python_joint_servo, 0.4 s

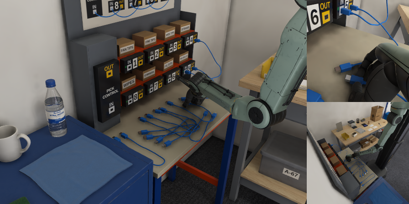R joints 12 6 86 -31 -61 86, 616 -192 -3, 40 6 -91, 14 -99 0, 2, tips 23 40 128, 26 70 130, 8 52 83, -14 48 74. Torso joints 735. Base. Camera -176 830 714, 63 -61 -48, -69 -72 2
arm.servo_j([0.207, 0.097, 1.498, -0.549, -1.057, 1.503])
arm.gripper.move(0.002)
arm.move_thumb(0.023, 0.040, 0.128)
arm.move_index(0.026, 0.070, 0.130)
arm.move_middle(0.008, 0.052, 0.083)
arm.move_ring(-0.014, 0.048, 0.074)
torso.move(0.735)
base.move(0.000, 0.000, 0.000)

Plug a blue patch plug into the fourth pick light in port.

arm.servo_j([0.206, 0.091, 1.582, -0.528, -1.127, 1.457])
arm.gripper.move(0.000)
arm.move_thumb(0.025, 0.056, 0.120)
arm.move_index(0.028, 0.054, 0.121)
arm.move_middle(0.008, 0.052, 0.077)
arm.move_ring(-0.014, 0.050, 0.069)
